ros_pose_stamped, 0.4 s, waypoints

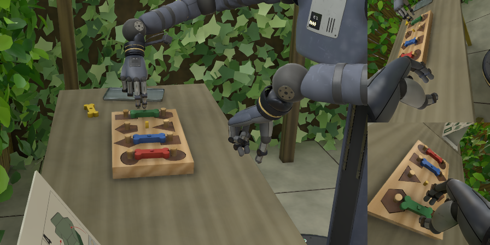R 517 -305 80, 0 4 -100, 34 94 4, 33, tips 15 23 124, 24 70 125, 6 70 125, -10 41 64, -21 39 58. L 420 169 113, 0 0 -100, -24 97 1, 30, tips 14 -25 125, 24 -69 126, 7 -69 125, -10 -40 66, -21 -39 59. Base. Camera 933 959 594, -37 -84 -40, -92 40 1
right_pose: {position: {x: 0.5172, y: -0.3050, z: 0.0796}, orientation: {x: -0.173, y: -0.985, z: -0.021, w: 0.006}}
right_gripper: {position: 0.0326}
right_thumb: {thumb_x: 0.0153, thumb_y: 0.0226, thumb_z: 0.1240}
right_index: {index_x: 0.0241, index_y: 0.0702, index_z: 0.1250}
right_middle: {middle_x: 0.0063, middle_y: 0.0702, middle_z: 0.1246}
right_ring: {ring_x: -0.0098, ring_y: 0.0406, ring_z: 0.0643}
right_little: {little_x: -0.0212, little_y: 0.0389, little_z: 0.0582}
left_pose: {position: {x: 0.4204, y: 0.1693, z: 0.1130}, orientation: {x: 0.121, y: -0.993, z: -0.003, w: 0.000}}
left_gripper: {position: 0.0297}
left_thumb: {thumb_x: 0.0144, thumb_y: -0.0246, thumb_z: 0.1248}
left_index: {index_x: 0.0235, index_y: -0.0694, index_z: 0.1255}
left_middle: {middle_x: 0.0065, middle_y: -0.0692, middle_z: 0.1253}
left_ring: {ring_x: -0.0102, ring_y: -0.0402, ring_z: 0.0657}
left_little: {little_x: -0.0212, little_y: -0.0392, little_z: 0.0595}
base: {forward: 0.0000, left: 0.0000, turn_left: 0.000}

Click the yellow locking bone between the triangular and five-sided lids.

right_pose: {position: {x: 0.5715, y: -0.3763, z: 0.0917}, orientation: {x: -0.386, y: -0.922, z: -0.022, w: 0.001}}
right_gripper: {position: 0.0340}
right_thumb: {thumb_x: 0.0154, thumb_y: 0.0218, thumb_z: 0.1239}
right_index: {index_x: 0.0241, index_y: 0.0710, index_z: 0.1249}
right_middle: {middle_x: 0.0063, middle_y: 0.0715, middle_z: 0.1256}
right_ring: {ring_x: -0.0099, ring_y: 0.0406, ring_z: 0.0650}
right_little: {little_x: -0.0213, little_y: 0.0391, little_z: 0.0597}
left_pose: {position: {x: 0.4205, y: 0.1691, z: 0.1130}, orientation: {x: 0.121, y: -0.993, z: -0.003, w: 0.000}}
left_gripper: {position: 0.0291}
left_thumb: {thumb_x: 0.0146, thumb_y: -0.0252, thumb_z: 0.1248}
left_index: {index_x: 0.0235, index_y: -0.0689, index_z: 0.1255}
left_middle: {middle_x: 0.0065, middle_y: -0.0693, middle_z: 0.1252}
left_ring: {ring_x: -0.0103, ring_y: -0.0402, ring_z: 0.0656}
left_little: {little_x: -0.0216, little_y: -0.0390, little_z: 0.0595}
base: {forward: -0.0001, left: 0.0000, turn_left: 0.000}
